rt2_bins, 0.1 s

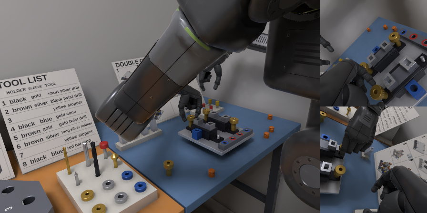R 536 -137 152, 0 0 -100, 25 97 0, 21, tips 15 22 124, 15 73 125, 6 44 74, -10 40 66, -22 39 60. L 447 18 91, 0 0 -100, -3 100 0, 22, tips 15 -22 124, 15 -73 125, 6 -44 73, -10 -39 65, -22 -39 59. Base. Camera -187 456 425, 84 -42 -36, -46 -88 -4

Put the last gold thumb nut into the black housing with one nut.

0 128 128 128 128 128 128 199 128 128 128 128 128 128 128 128 128 128 128 128 128 128 128 128 127 131 128 128 128 195 127 129 128 128 127 128 128 128 129 128 128 128 128 128 128 128 128 128
